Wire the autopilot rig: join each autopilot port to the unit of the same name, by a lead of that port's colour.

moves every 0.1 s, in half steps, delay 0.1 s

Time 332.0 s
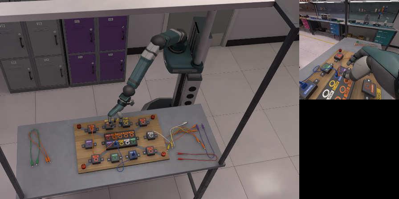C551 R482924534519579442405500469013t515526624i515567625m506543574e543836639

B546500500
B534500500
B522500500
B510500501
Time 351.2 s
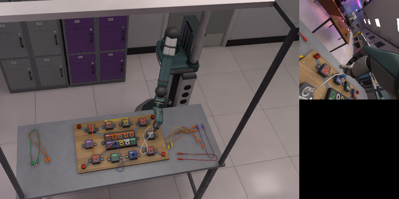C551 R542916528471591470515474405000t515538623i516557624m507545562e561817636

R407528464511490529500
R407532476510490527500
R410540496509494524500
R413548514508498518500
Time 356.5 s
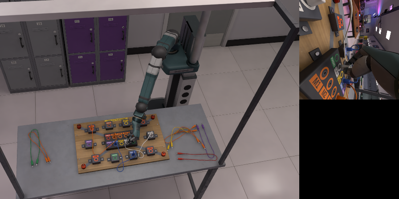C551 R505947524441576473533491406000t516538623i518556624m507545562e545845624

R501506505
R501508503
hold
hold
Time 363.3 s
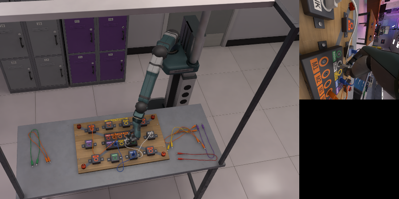C551 R505945524435573479548518414000t517538624i516557624m507545562e545844624

R503506502484504500500
R502506501
R500508500
R500508500
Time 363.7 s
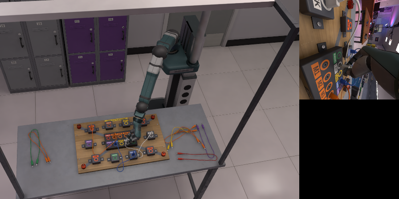C551 R506946524434571475546511412000t516537624i516557624m507545562e546844624

hold
hold
hold
R498500499498504496500
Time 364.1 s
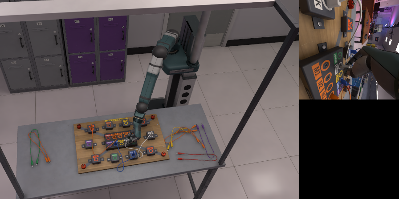C551 R506947524434571474546511412000t515538624i516557624m507545562e546845623

R498496499492508493500
R496496500488512488500
R496498500485514486500
R498502499490510489500
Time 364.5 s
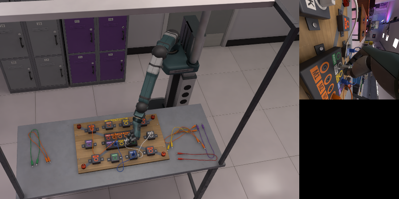C551 R505946524437573474540503408000t515538624i516557624m507545562e545844624

R500504500
R500504500
R499506502
hold
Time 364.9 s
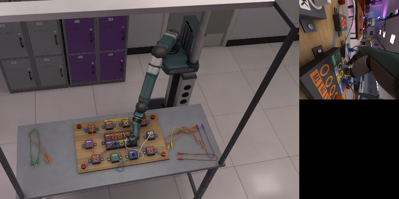C551 R505947524438574474537498407000t515538624i516557624m507545562e545845624

R500504500500500500500
hold
hold
R501504503497500501500
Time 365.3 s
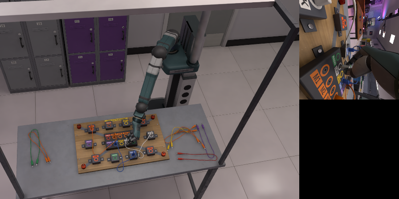C551 R505947524438574474537498407000t515538624i516557624m507545562e545845623

R501504503496500502500t500509497
R502504504496502500500i502491497
R501504503498504496500
R500504500501506491500t501508497
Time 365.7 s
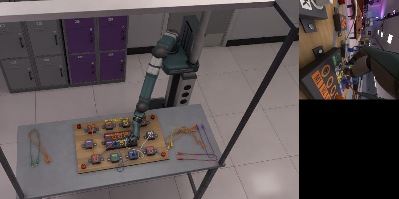C551 R505947524438574472537495407000t514538624i516557624m507545562e545845623

R500504500504508489500
R499504502505508487500i501492497
R497504501506510485500
R498504499506510485500
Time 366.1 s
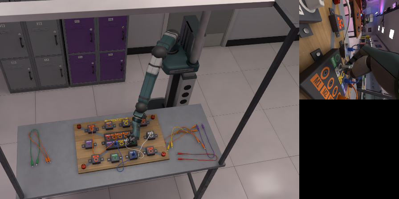C551 R505947524443579477531494405000t514538623i516557624m507545562e545845624

R498504499505510487500t501507498
R500504500502506492500
hold
hold
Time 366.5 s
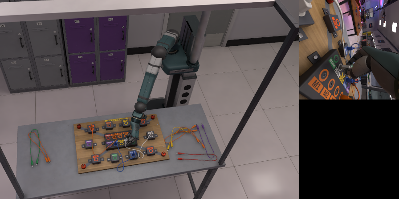C551 R505947524448583481526494403000t514538623i516557624m507545562e544845624

R502506504t502512496i502487496m500500501
R506504506t502515495i502485494
R506506506502502497500t503515495
Ri503484494
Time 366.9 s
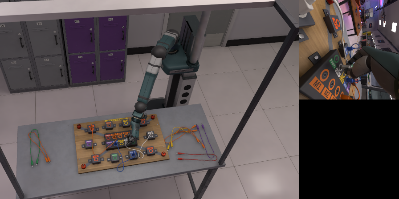C551 R506947525448584481525494403000t514539623i516557625m507545563e544845624

R501508503502502497500
hold
R501510503
R499512502
